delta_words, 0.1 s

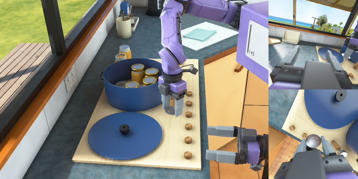R 95 672 973, 0 100 0, -61 0 79, 54. L 176 606 702, -98 0 21, 21 0 98, 94. Base. Camera 817, -3 51 86, 100 6 0

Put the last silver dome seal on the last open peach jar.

R left 30 up 10 away 78 ccw 17 close 11 L right 0 tipaway 0
